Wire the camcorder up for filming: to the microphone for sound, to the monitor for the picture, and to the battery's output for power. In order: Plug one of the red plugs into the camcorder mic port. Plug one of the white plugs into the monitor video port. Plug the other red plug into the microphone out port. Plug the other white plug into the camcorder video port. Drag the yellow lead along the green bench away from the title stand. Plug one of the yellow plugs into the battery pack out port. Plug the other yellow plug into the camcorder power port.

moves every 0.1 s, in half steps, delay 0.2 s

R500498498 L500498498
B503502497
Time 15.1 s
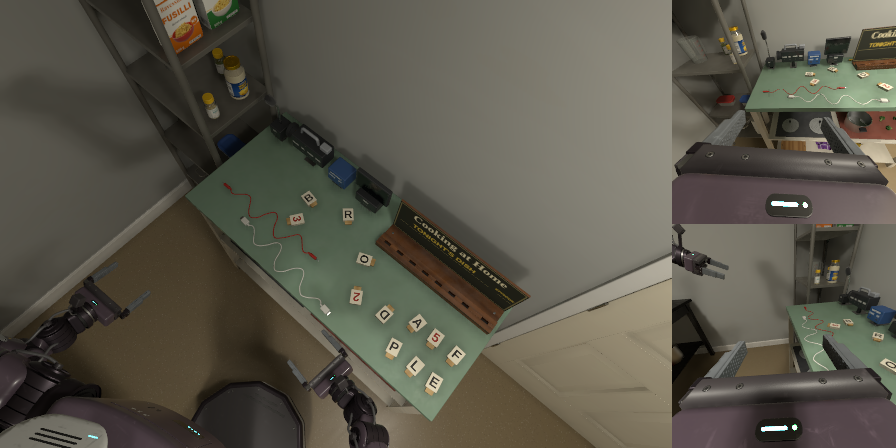C566 R486796289436519574575496566110e534733175 L366781333550540577577519439110e305686288

B510506489
B520511479
B530516469
B538520461
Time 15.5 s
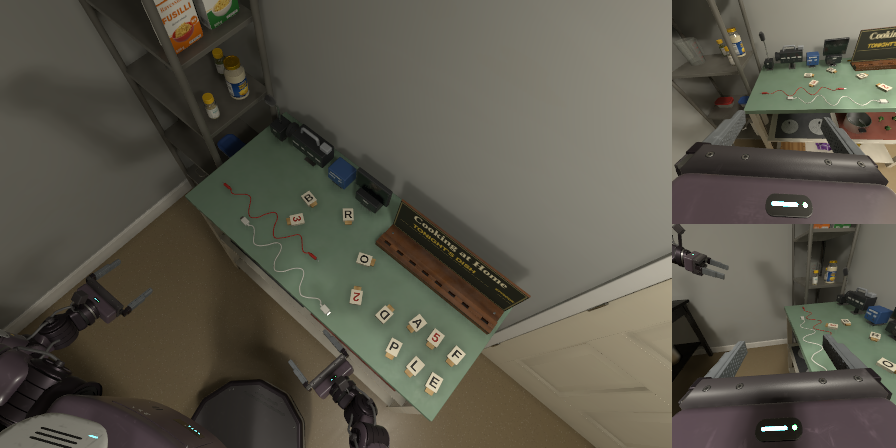C566 R487795289437519575576495565110e534733176 L368781334551539576576519438110e306686291

B545523454
B550525448
B552527445
B553527444
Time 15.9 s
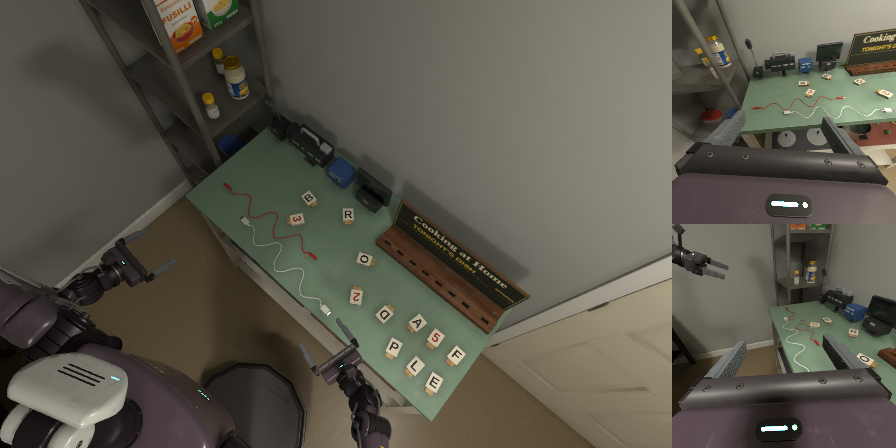C566 R497795301447519583584496554110e528733180 L384781361561539569567519429110e316686321

B552526446
L499498494 B549524449
B543522455
B536519462
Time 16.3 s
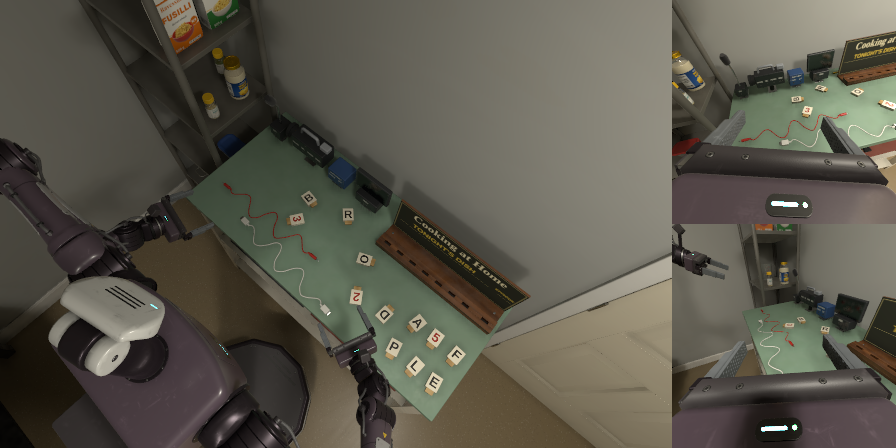C566 R511796312462519590592496539110e521733187 L410781390572540557554519418110e336686361

B528515470
B519510480
R497498492 B509505491
hold
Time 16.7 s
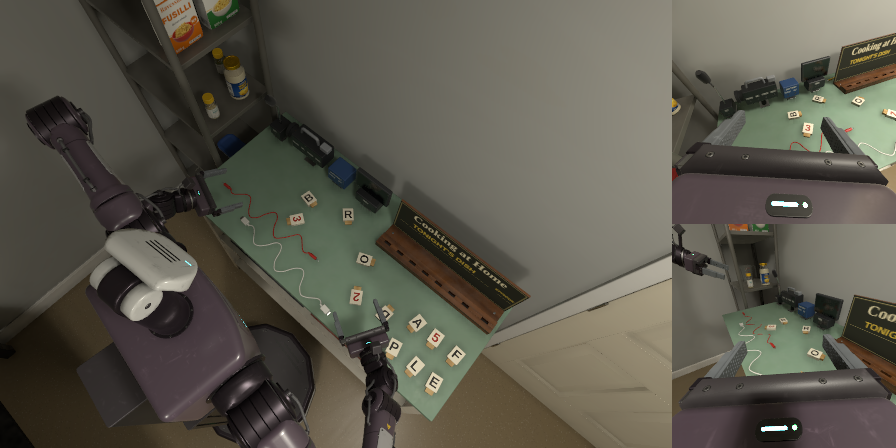C566 R521796317472520594596496529110e517733192 L430782406578540549545519413110e354686388

hold
hold
hold
hold
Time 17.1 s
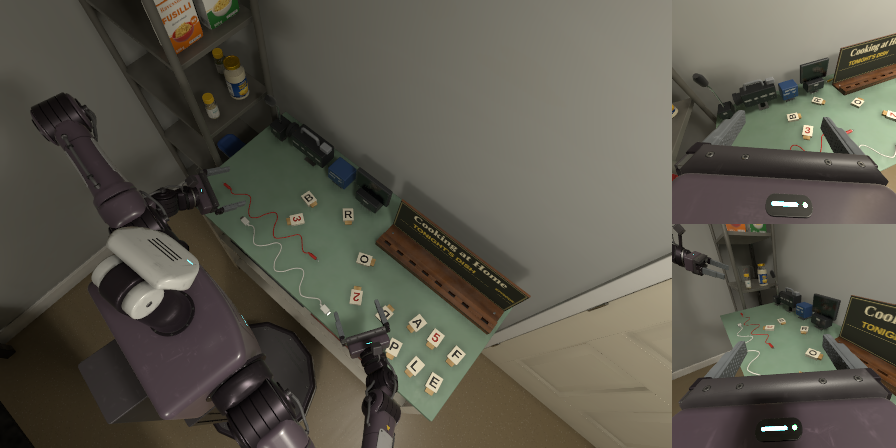C566 R521795316473519594596496529110e517733193 L430781406578539548544519413110e357686392

hold
hold
hold
hold
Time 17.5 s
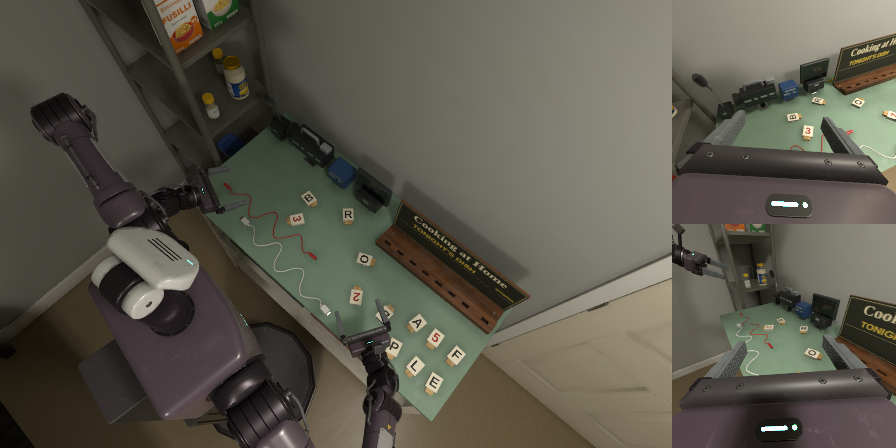C566 R522796317473519594596496528110e517733193 L431781407578540548544519413110e357686392

L522526484496516503460
L548554474493530507460
L558564472491536509460
L556564471491536509500
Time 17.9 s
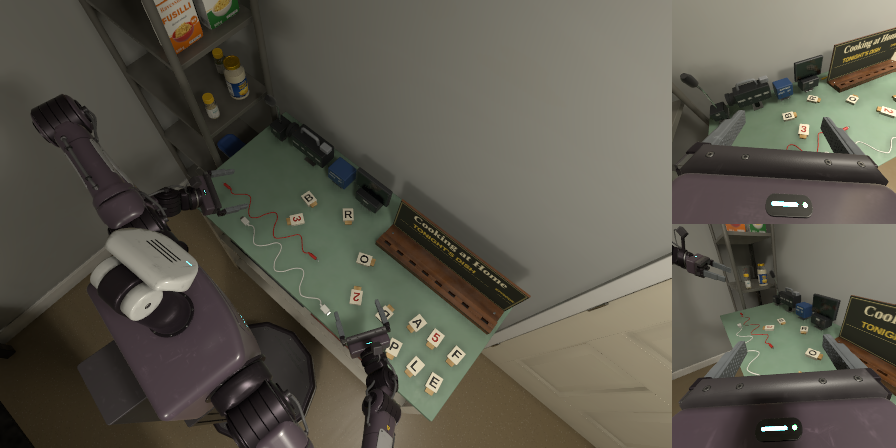C566 R521796317473519594596496528110e517733193 L434785405581542541537518409110e356687392

L553564467491536509500
L551562467491536509460
L551562467491536509460
L549562468491536509460
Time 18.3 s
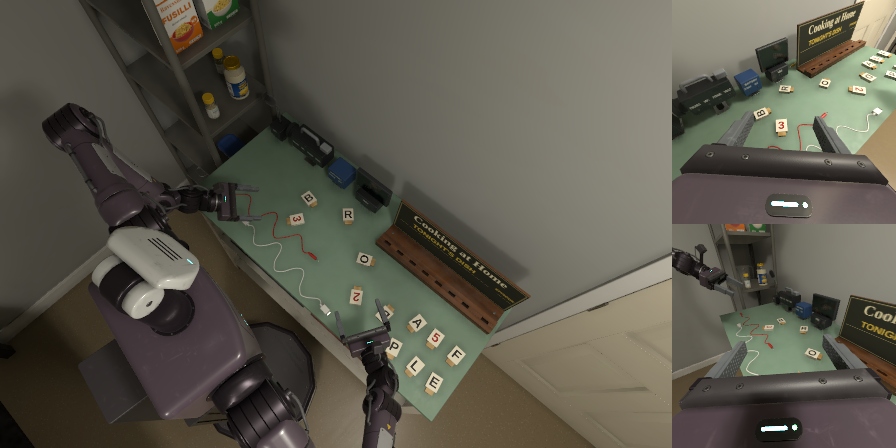C566 R522796317473519594596496528110e517733193 L447800399586549515510514401079e355697394

L550562470494538511471
L550562472498536512500
L550564470498536514500
L548564468498536514500
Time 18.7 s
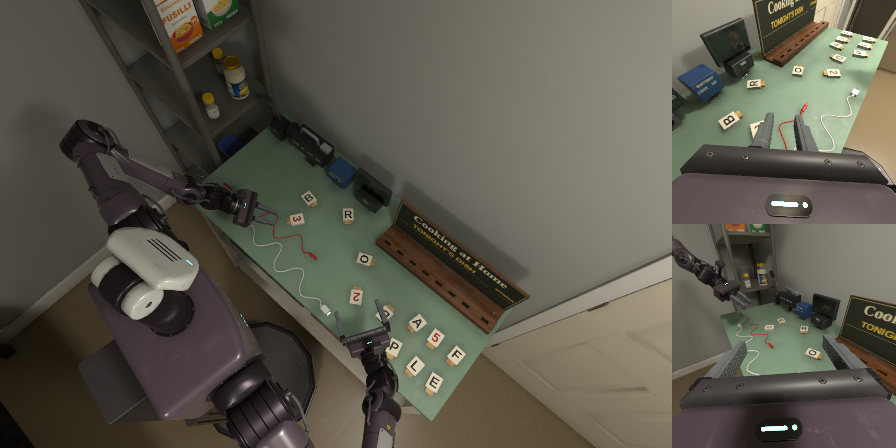C566 R522796317473519594596496528110e517733193 L459814393583555489481509402028e356712395

L546562470498536512500
L546562470498536512500
L546564470498536514500
L542558473500534512500
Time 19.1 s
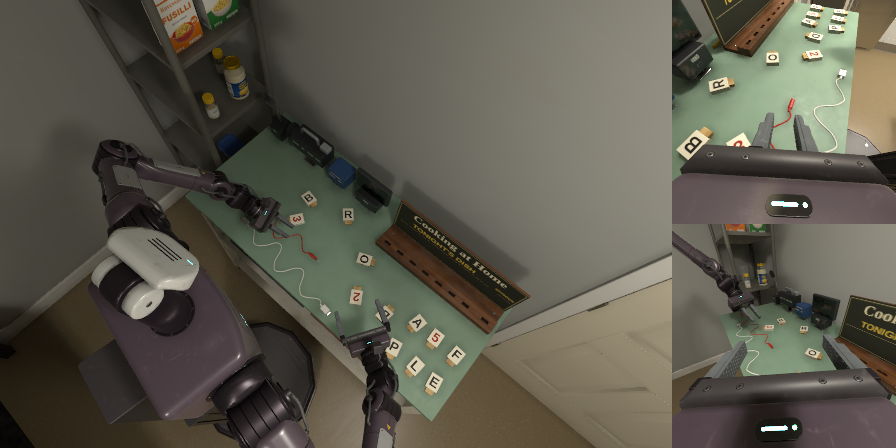C566 R522796317473519594596496528110e517733193 L470828387571562467455505411028e363731395

L525534482499522508500
L507510491
hold
hold
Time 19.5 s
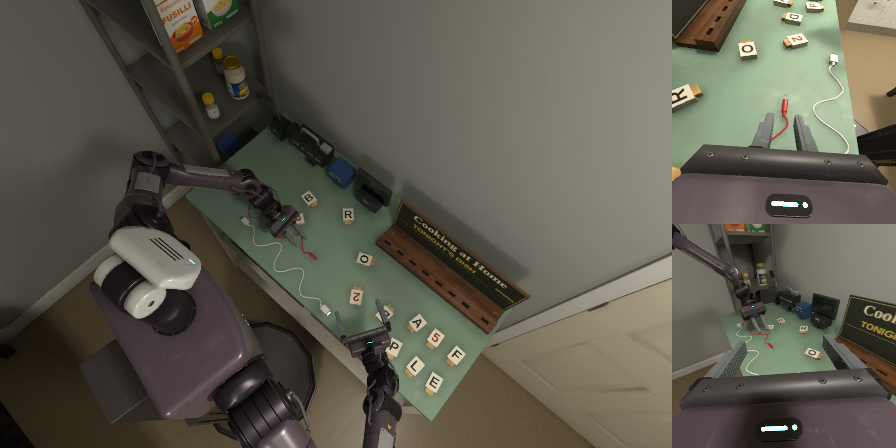C566 R522796317473519594596496528110e517733193 L478838382559566453438500422028e379745396

hold
hold
L518518485500502500500
L535536468500506500500
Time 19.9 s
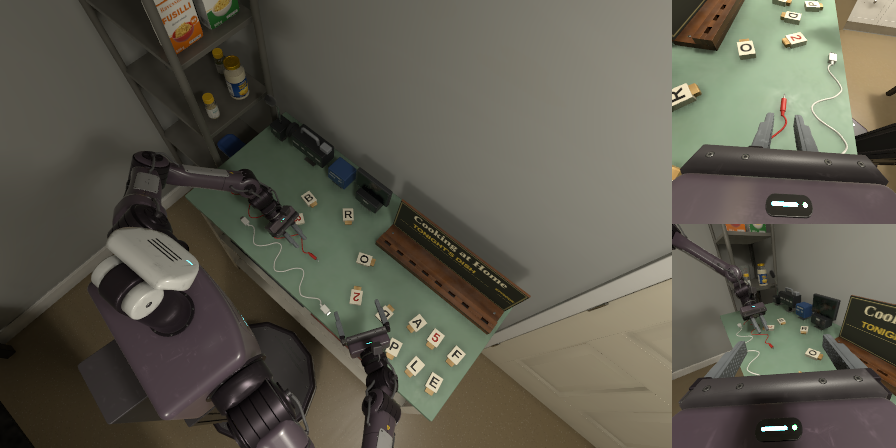C566 R521796317473519594596496528110e517733193 L478838382559566453438500422028e379745396

L541542463502508500500
L533538468502506500500
L519530479
L507524491
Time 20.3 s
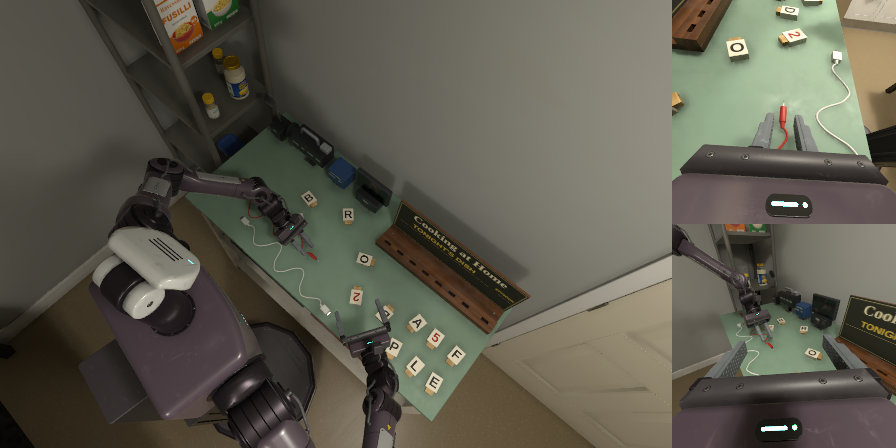C566 R522796317473519594596496528110e517733193 L485846376557566451435500424028e387750394

L502520498
L501518496
L500512498
hold
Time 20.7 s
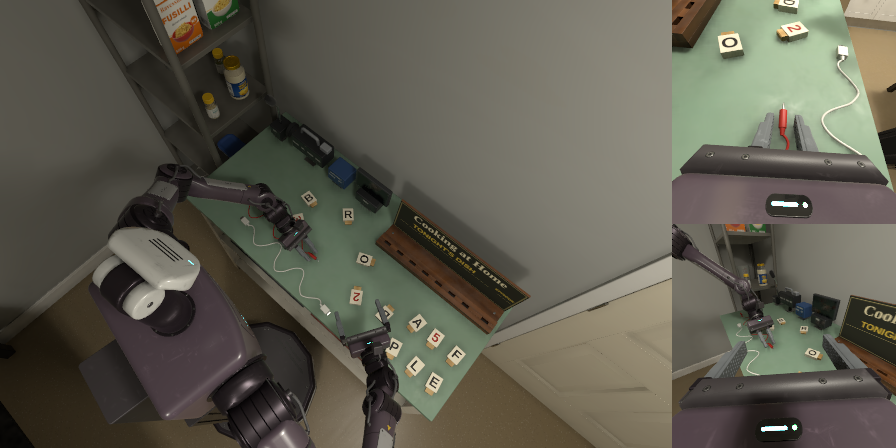C566 R521795317473519594596496528110e517733193 L487850374557566451434500425028e392754393

hold
hold
L500508498
L500506498502500502472
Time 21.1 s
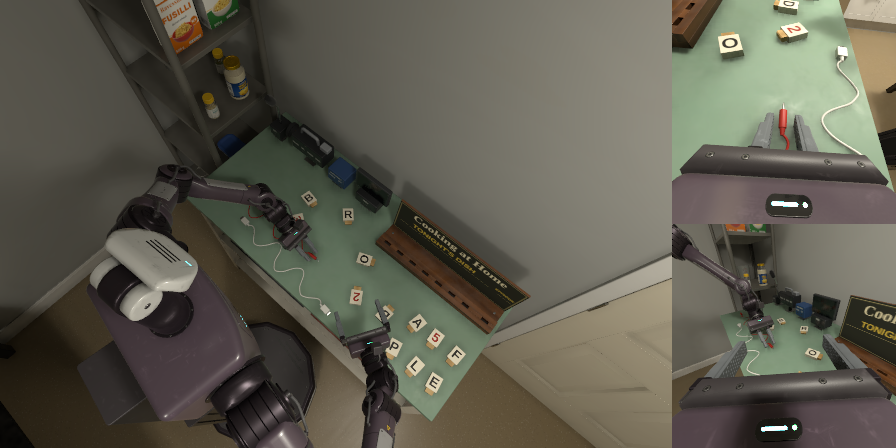C566 R522796317473519594596496528110e517733193 L487850374557566450434500425028e393754392

L500504498
hold
hold
hold
hold
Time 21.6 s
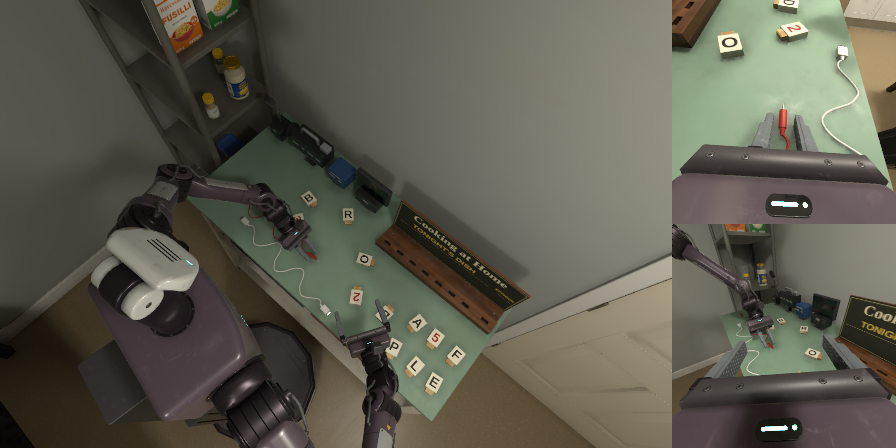C566 R522796317473519594596496528110e517733193 L487850374556566451434500425028e392754393

L502504498
hold
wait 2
L500458498
L498412500500498500500
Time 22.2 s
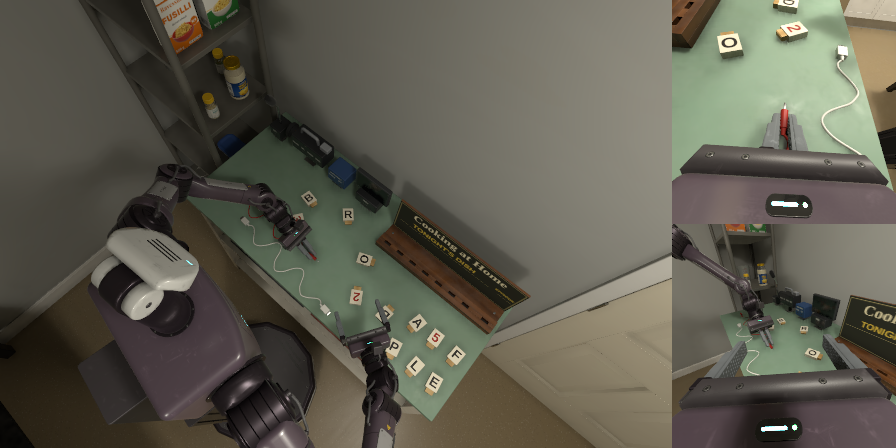C566 R522796317473519594596496528110e517733193 L487850374556566451434500425010e392754393

L491394509500488500500
L484398517500476500500
L479404524500468500500
L478410530500464498500
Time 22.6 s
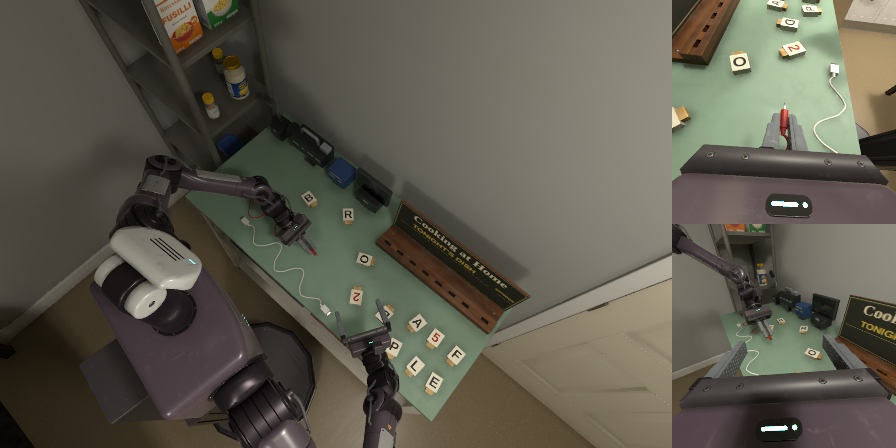C566 R522796317473519594596496528110e517733193 L487836375558567453437500422010e384747396

L474420539500462498500
L469428548498462500500
L463442557498462500500
L456454566500462498500
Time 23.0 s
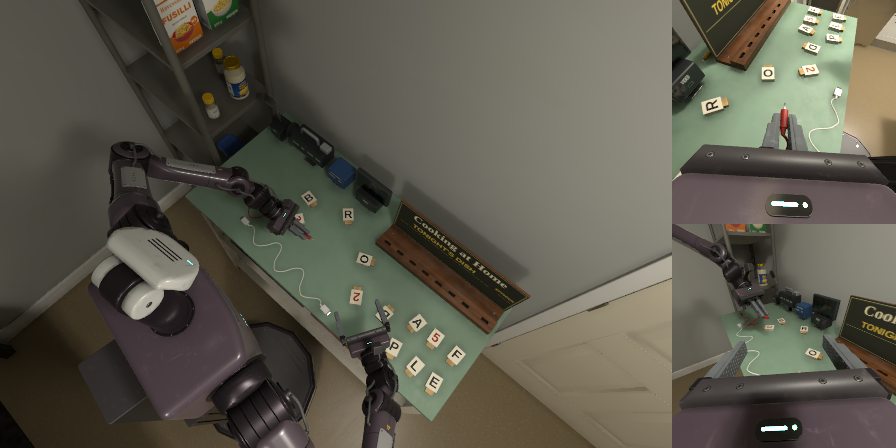C566 R521796317473519594596496528110e517733193 L482816382568567471460501408010e368733397

L447464573502462498500
L444470580502462500500
L446476582500462500500
L449480583500462500500
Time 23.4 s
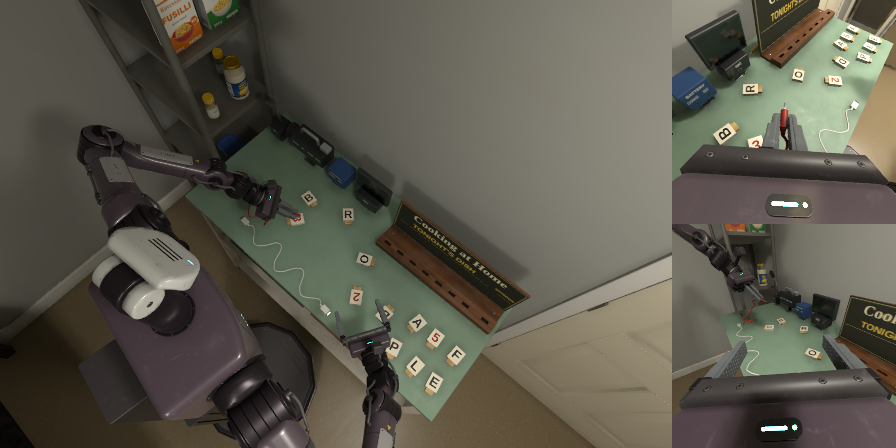C566 R522796317473519594596496528110e517733193 L473805396574567491488500401010e359716396

L453488585500462500500
L459498588500462500500
L470512590502462500500
L476524591502462500500
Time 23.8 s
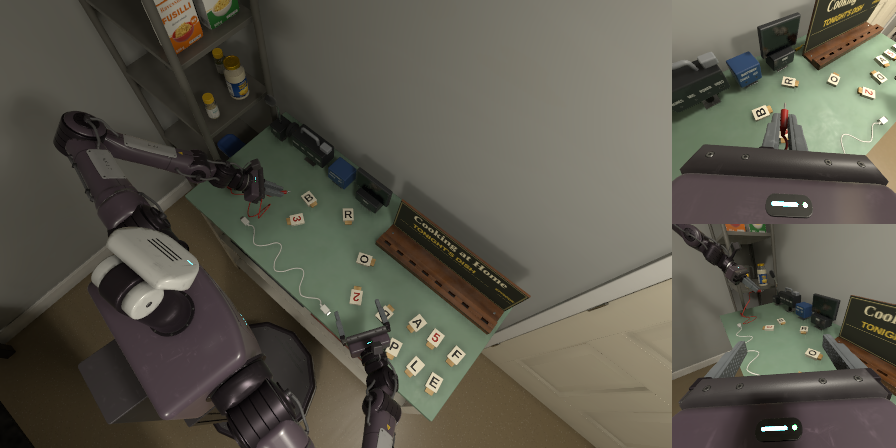C566 R522796317473519594596496528110e517733193 L462801415573567512517500401010e355703395

L482534590500462500500
L488540589500462500500
L497552584500462500500
L507564578502462500500
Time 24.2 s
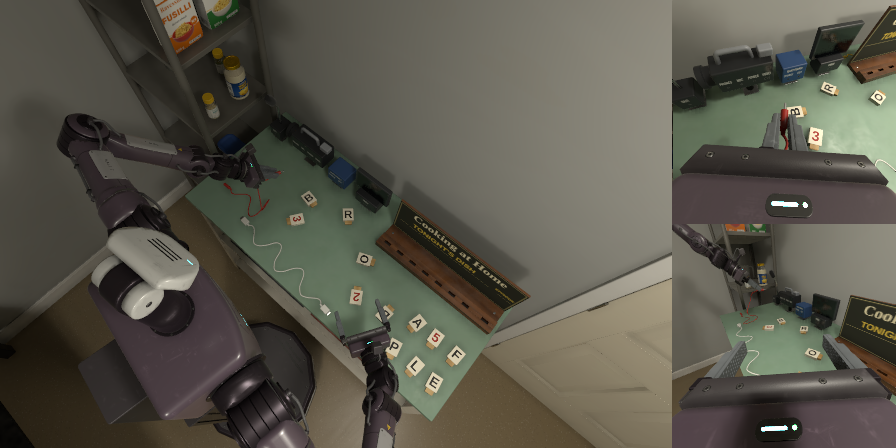C566 R522796317473519594596496528110e517733193 L456806435567567533544500410010e356708395

L517574570502462502500
L524576563500466502500e557600501
L528564550500478500500
L530548538500490500500
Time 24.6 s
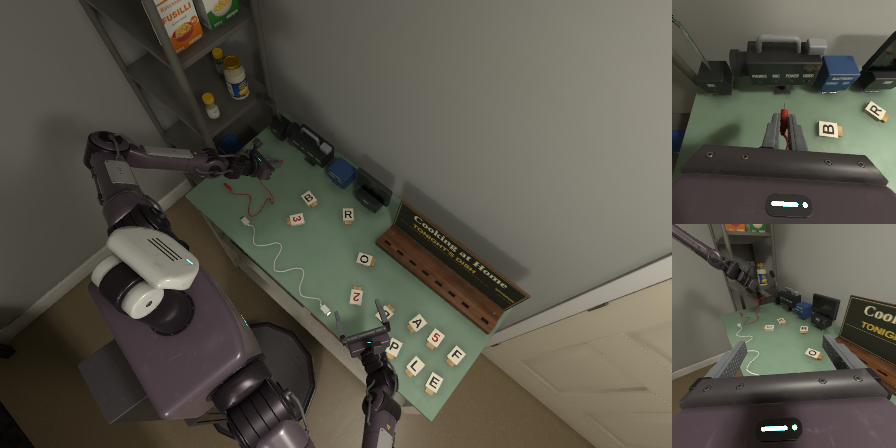C566 R522796317473519594596496528110e517733193 L457818451557566549565500424010e362727396

L531538531
L529528530
L517516518
hold
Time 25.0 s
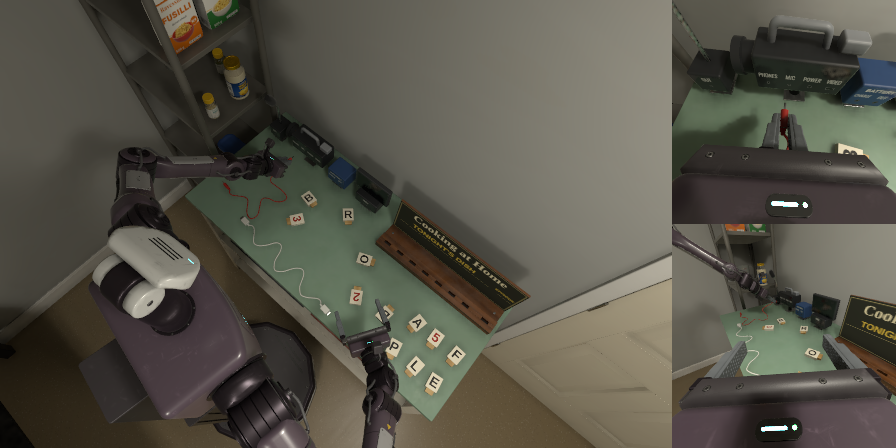C566 R522796317473519594596496528110e517733193 L464832463549567556575500434010e374742396

hold
hold
hold
hold
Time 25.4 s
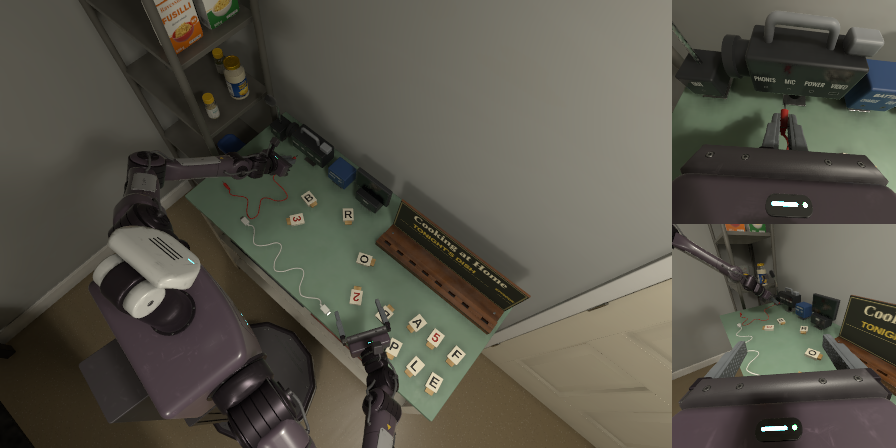C566 R522796317473519594596496528110e517733193 L466835466549567556575500434010e377744396

hold
hold
L497496496
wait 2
L500498498
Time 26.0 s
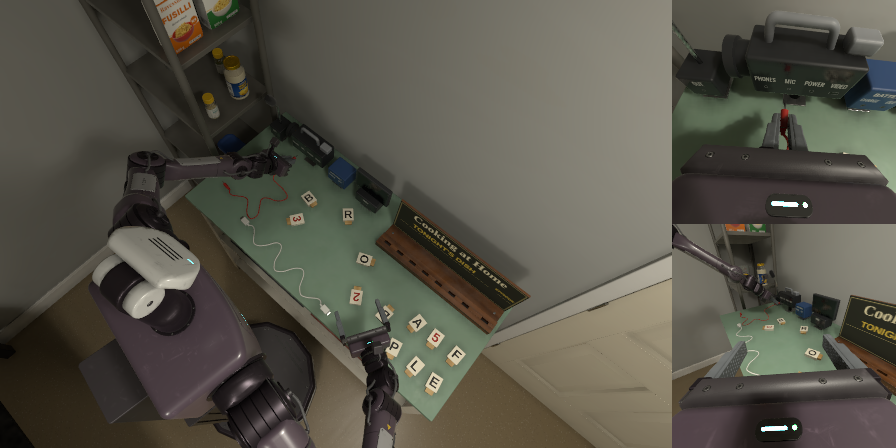C566 R522796317473519594596496528110e517733193 L466835465549567556575500434010e377744396

L507498503
L518498511
L525498518
L525496516
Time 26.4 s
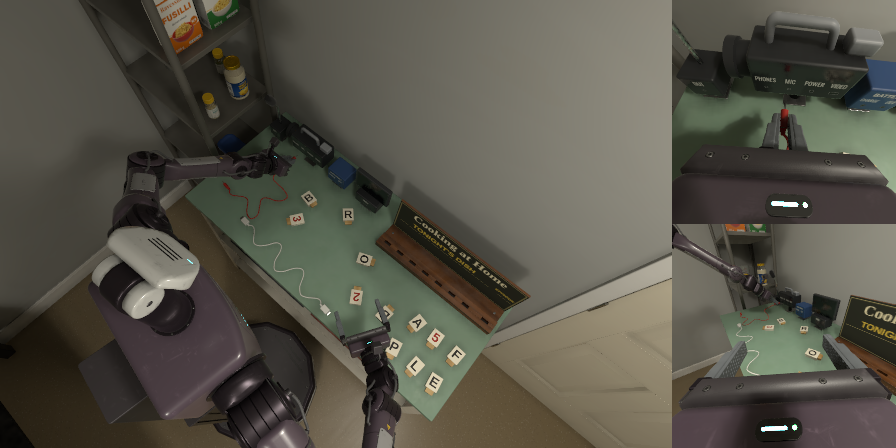C566 R522796317473519594596496528110e517733193 L467834466549567556575500434010e377744396

L518498513
L514498514
L513496518
L520496521
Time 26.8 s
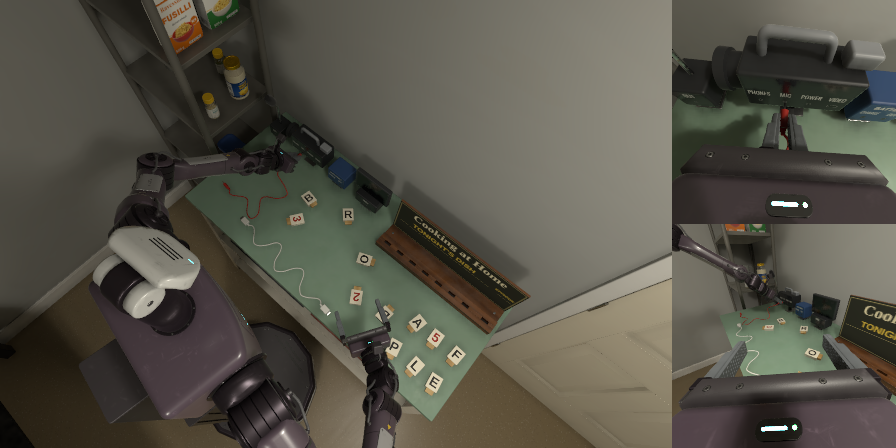C566 R522796317473519594596496528110e517733193 L472835470549567556575500434010e383747396

L517496519
L515496516
hold
hold
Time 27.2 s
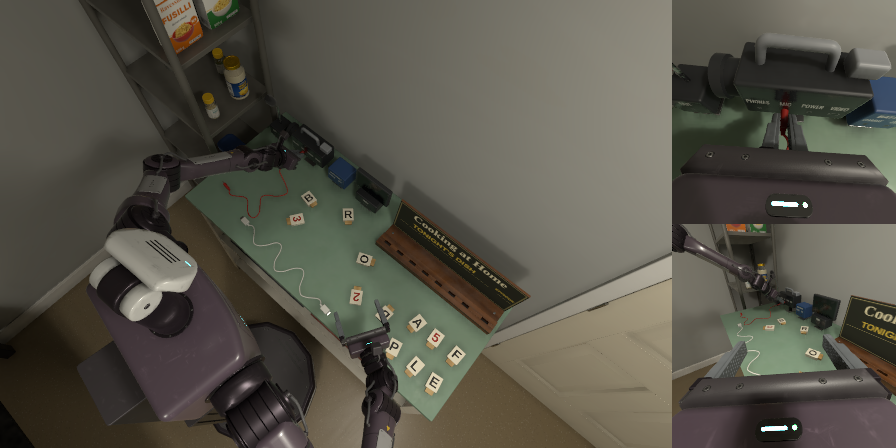C566 R521795316473519594596496528110e517733193 L474835472549568555575500434010e387748396

L513496516
hold
L505496507
L498496498
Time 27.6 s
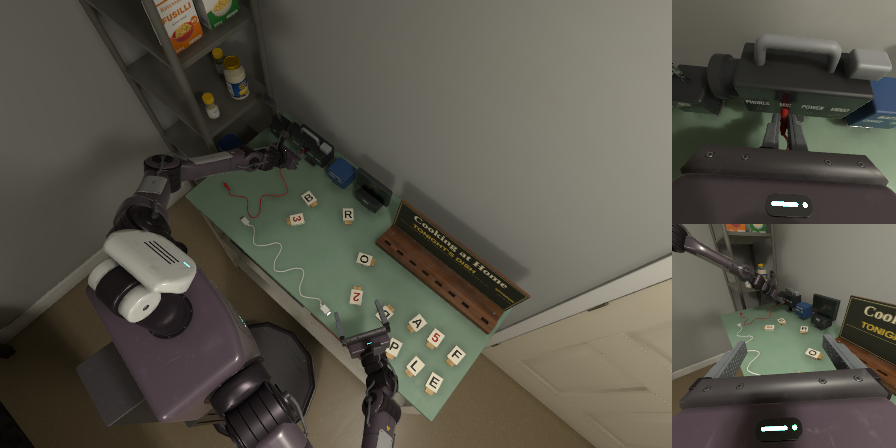C566 R521795316473519594596496528110e517733194 L474835472548568555575500434010e388748396

L497496496
hold
hold
hold
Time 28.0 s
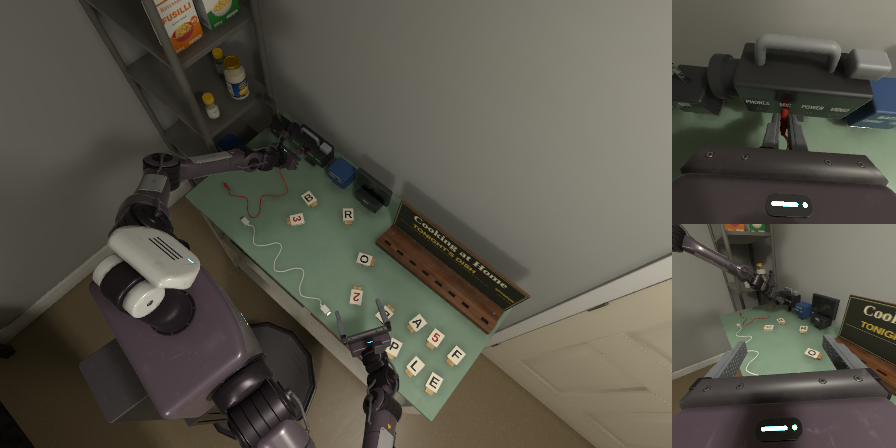C566 R522796317473519594596496528110e517733193 L474835472549568556575500434010e386747396

hold
hold
L500496498502500500510
hold
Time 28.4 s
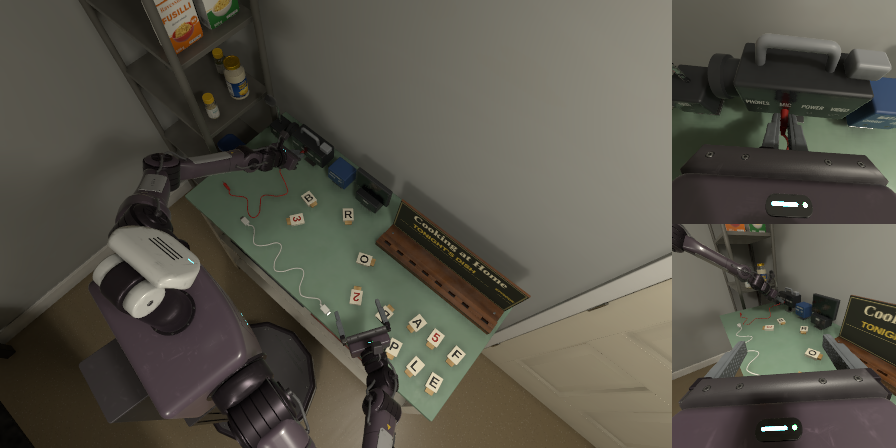C566 R522796317473519594596496528110e517733193 L474835472549567556575500434010e386747396

hold
L500498498
L495496497
L485478482
L471458468
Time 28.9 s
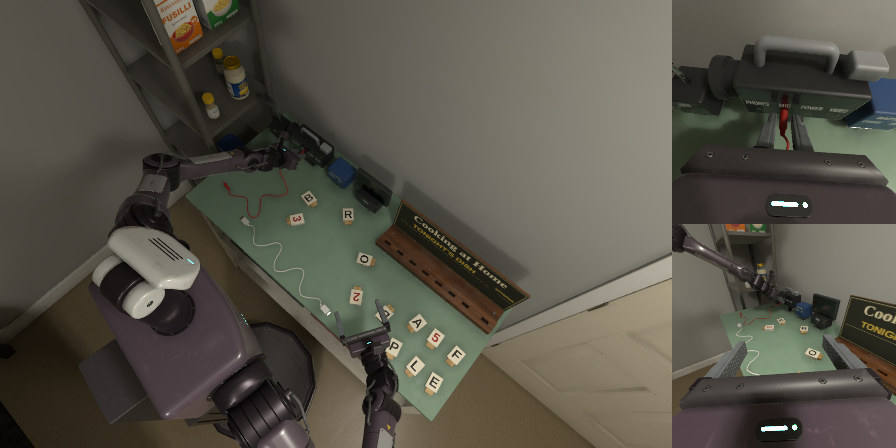C566 R522796317473519594596496528110e517733193 L474834472549567556575500434020e386748396

L463448459
L466450455500504498516
L489474433500516500500
L513500407500530500500
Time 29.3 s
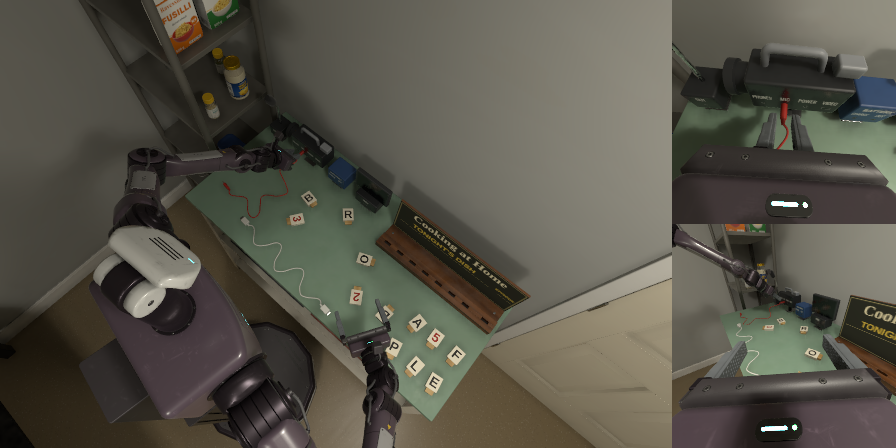C566 R522796317473519594596496528110e517733193 L469827467549567556575500434020e376741397

L524512395500538500500
L524512395500540500500
L521512393500538500500
L519510392500538498500
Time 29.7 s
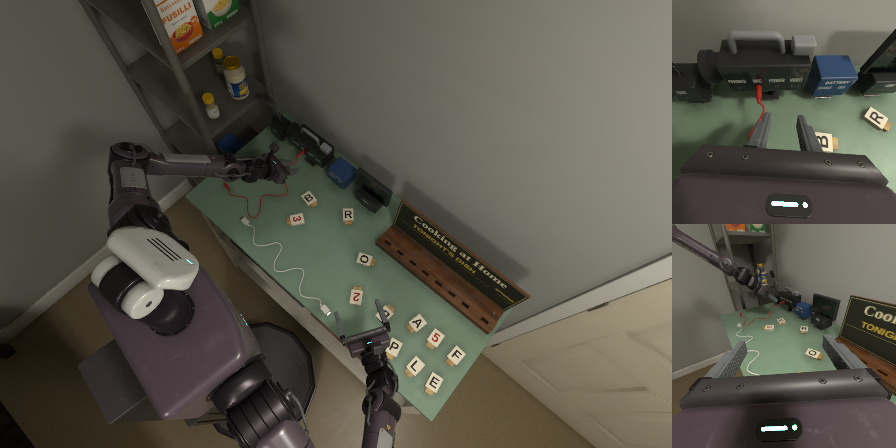C566 R521796317473519594596496528110e517733193 L469825451557567548564500423036e369735396

L519510392500538498500
L519510392500538500500
L519512392500540500500
L519512394500538500500
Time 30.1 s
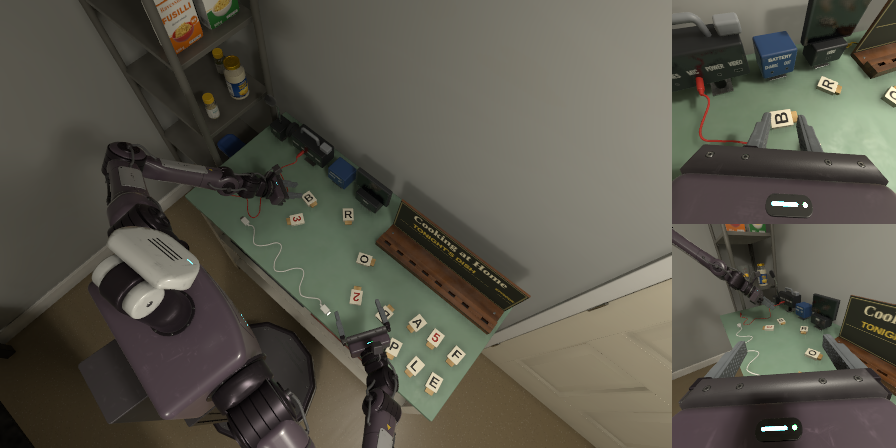C566 R522796317473519594596496528110e517733193 L475828425570566527536500407036e367735396

L519512394500538500500
L517510392500538500500
L515510392500538500500
L515510390498538500500
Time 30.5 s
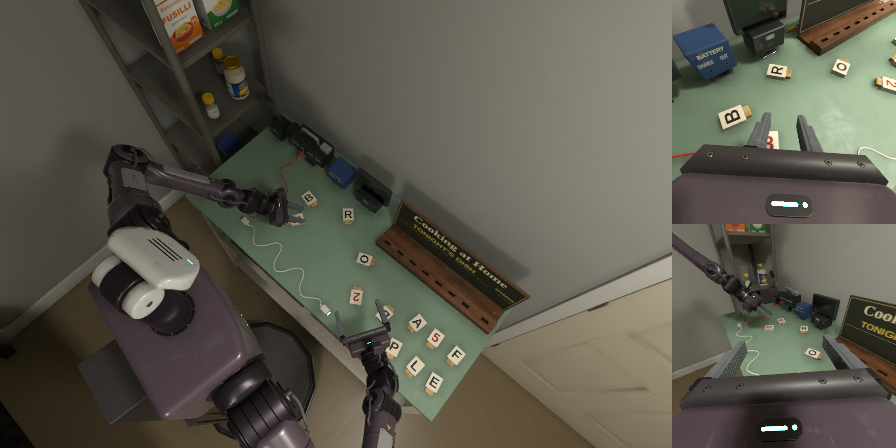C566 R522796317473519594596496528110e517733193 L479830402574567506508500400036e368737395

L515510394498538500500
L515510394500538498500
L515512394500538498500
L513512393500538500500
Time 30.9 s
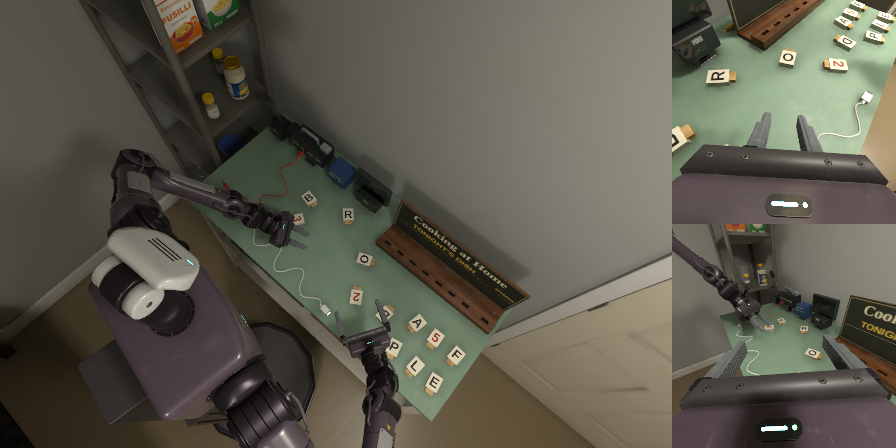C566 R522796317473519594596496528110e517733193 L483833378573567484479500402036e371742395

L513510395500538500500
L511512393500538500500
L511510395500538500500
L509510403500536500500
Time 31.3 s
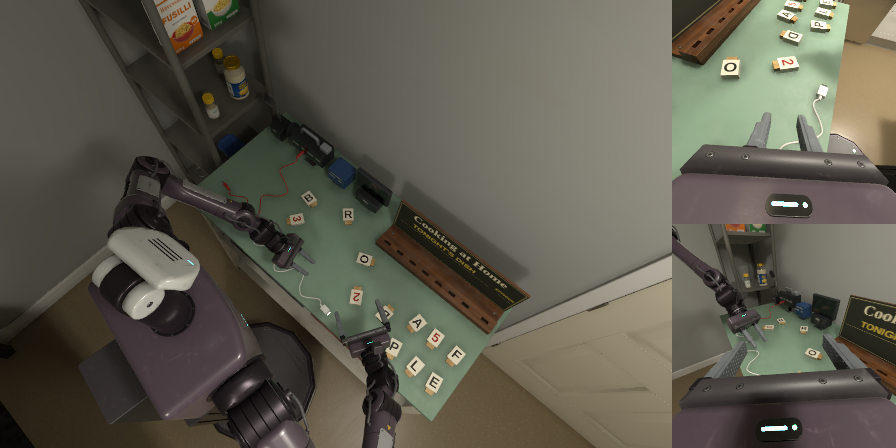C566 R522796317473519594596496528110e517733193 L487836355566566464452500412036e379748393

L505506441500522500500
L501500480500508500500
hold
hold
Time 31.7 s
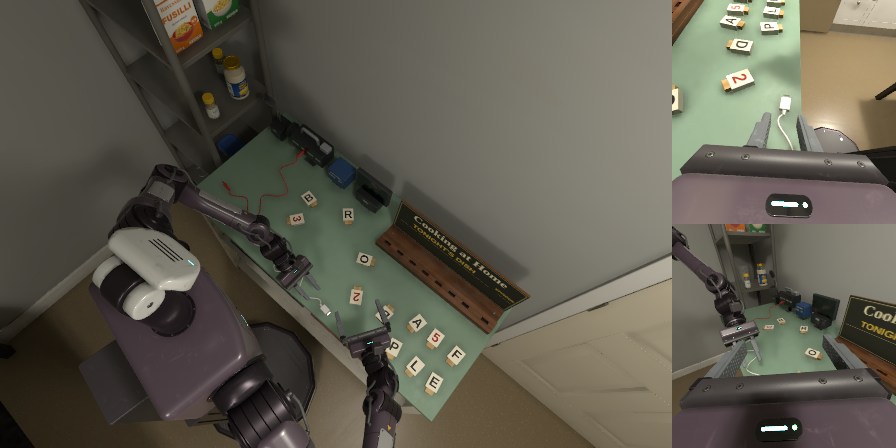C566 R522796317473519594596496528110e517733193 L489838336555566449432501427036e388754392

hold
hold
L498500500
hold
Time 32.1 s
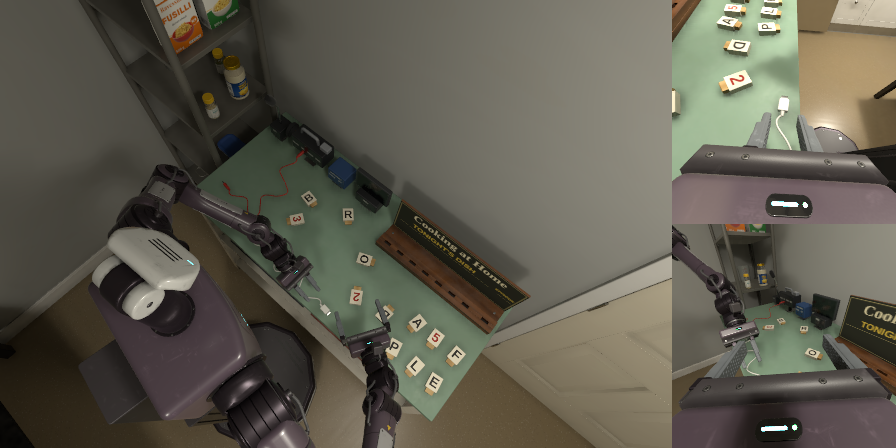C566 R522796317473519594596496528110e517733193 L489838335555566449432500427036e389754392

L496500501
hold
hold
L498500500
hold
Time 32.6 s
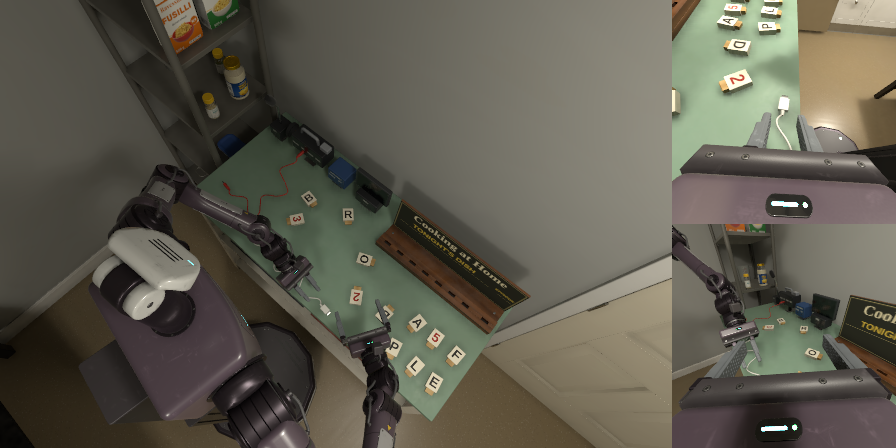C566 R522796317473519594596496528110e517733193 L489838336555566449432500427036e388754392

hold
L516516483500504500500
L531532469500510500500
L539536463500512500500
L537536466500510502500
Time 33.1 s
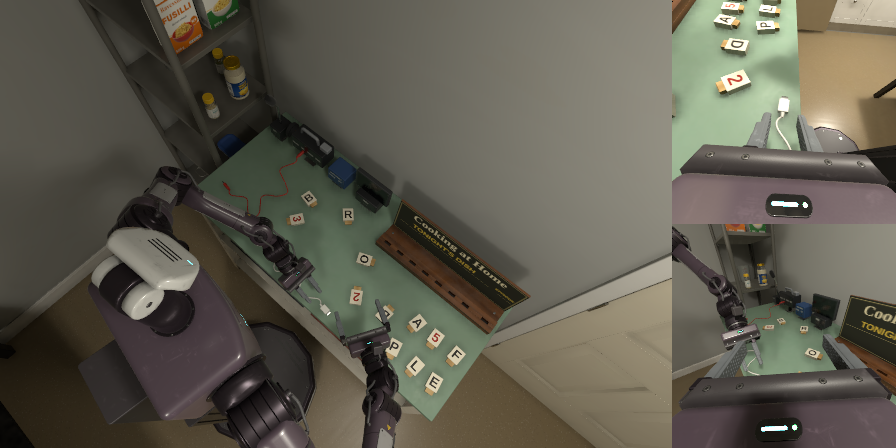C566 R522796317473519594596496528110e517733193 L492841333554566447430500429036e390756391

L522530474
L508520489500502500500
L499518496
L500518498
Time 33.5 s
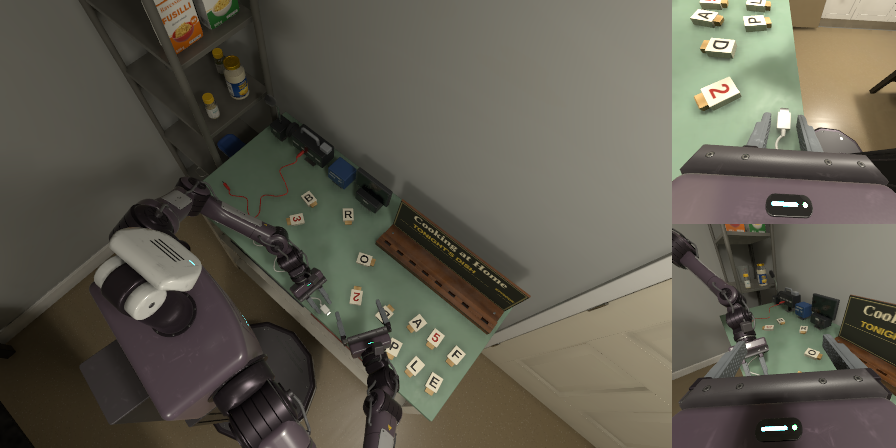C566 R522796317473519594596496528110e517733193 L499848327550566444426499433036e402762386

L500510498
hold
L500504498500500500464
hold
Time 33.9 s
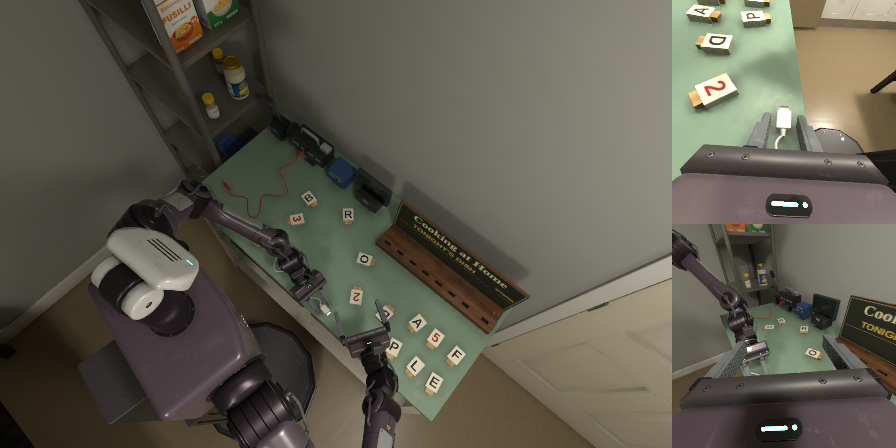C566 R521796317473519594596496528110e517733193 L499850327550566444426500433036e404763385

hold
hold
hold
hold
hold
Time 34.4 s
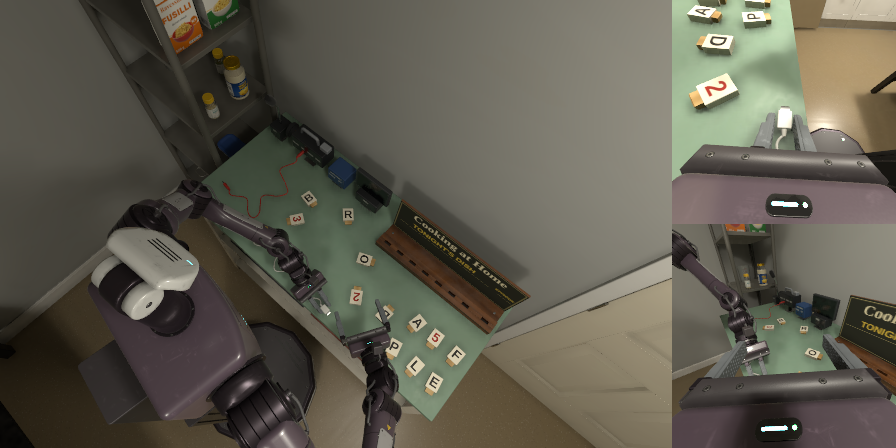C566 R522796317473519594596496528110e517733193 L499850327550566444426500433020e404763385

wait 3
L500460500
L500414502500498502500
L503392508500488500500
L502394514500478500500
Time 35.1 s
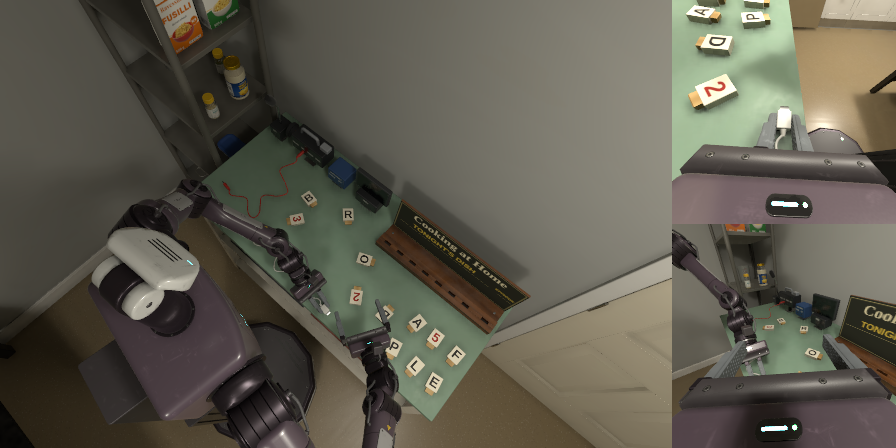C566 R522796317473519594596496528110e517733193 L499847327550566444426500433020e403762386

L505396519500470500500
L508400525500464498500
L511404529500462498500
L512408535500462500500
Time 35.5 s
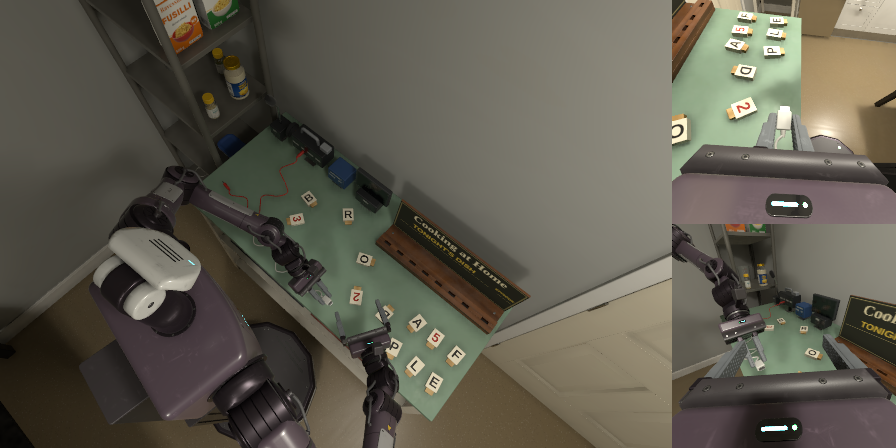C566 R522796317473519594596496528110e517733193 L500824330557567453437500423020e394755392

L516416546500462500500
L519426556500462498500
L521442569500464498500
L523454581500464500500
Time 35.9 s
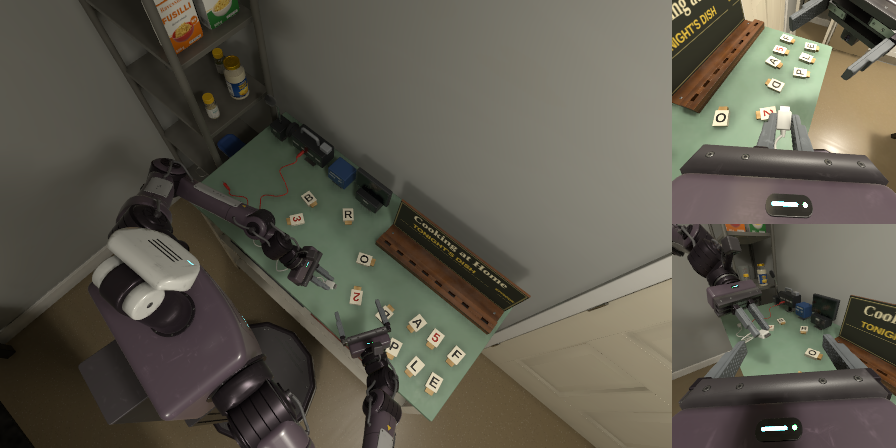C566 R522796317473519594596496528110e517733193 L503804338569567471462500408020e388750395

L527466593500462500500
L528474597500462500500
L528488599500462500500
L528500599500462500500
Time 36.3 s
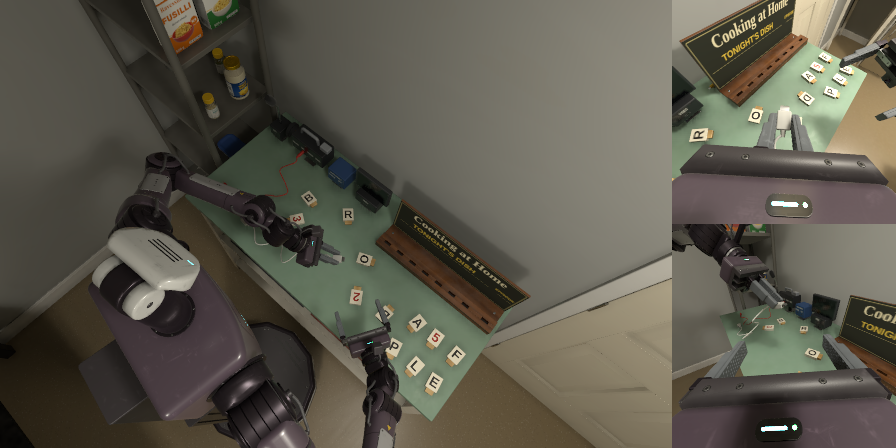C566 R522796317473519594596496528110e517733193 L509794355575566491489500401020e388747397

L526514597500462500500
L525524593502462500500
L522538588502464500500
L519552580500464500500
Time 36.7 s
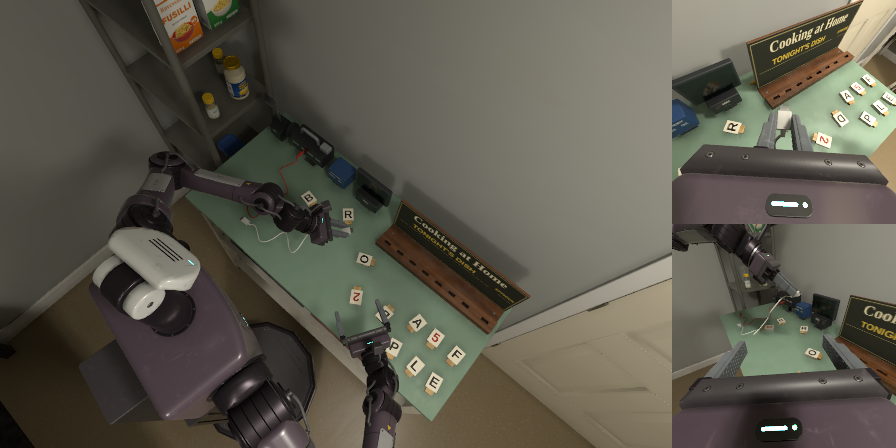C566 R522796317473519594596496528110e517733193 L515794377574567513518499402020e391747397

L515570568500462500500
L512584559502462500500
L508592551502464500500
L505596546502464500500
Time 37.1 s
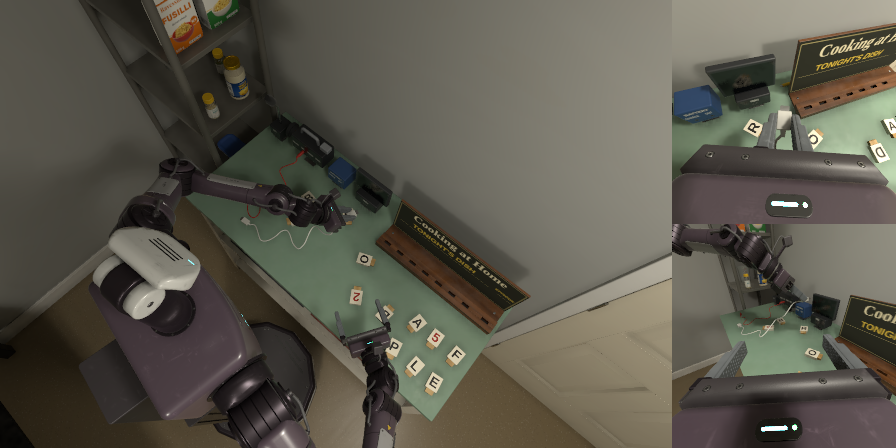C566 R522796317473519594596496528110e517733193 L520805395567567533545499411020e397752395

L505598544500464500500
L509592543500466498500
L515572540502478498500
L520554535502490500500
